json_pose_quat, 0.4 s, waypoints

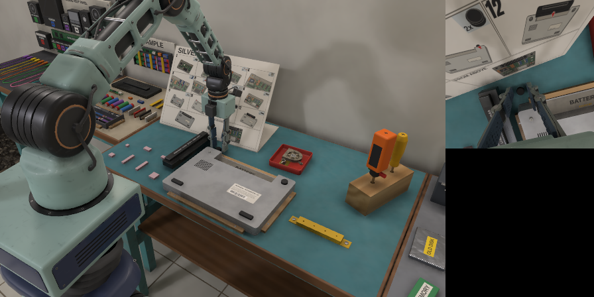R 612 24 25, 0 0 -100, -12 -99 0, 36. Base. Camera -277 -503 709, 72 41 -56, 49 -87 -2
{"arm": {"position": [0.612, 0.024, 0.025], "rotation": [0.000, 0.998, -0.058, -0.001], "gripper": 0.036}, "base": [0.000, 0.000, 0.000]}

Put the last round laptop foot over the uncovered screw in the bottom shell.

{"arm": {"position": [0.612, 0.024, 0.023], "rotation": [0.000, 0.999, -0.054, 0.004], "gripper": 0.012}}
